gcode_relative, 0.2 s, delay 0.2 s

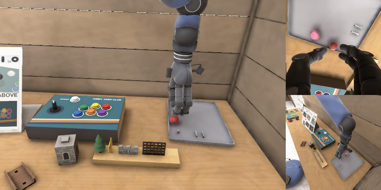R 214 -977 77, 0 1 -100, -86 51 0, 37, tips 0 -31 176, 15 29 178, -15 28 178. Base. Camera -149 -472 443, 65 -60 -47, -67 -75 3

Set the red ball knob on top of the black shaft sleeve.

G91 G1 X0.8 Y-1.0 Z-18.2 A0.0 B0.0 C0.0 S37.1
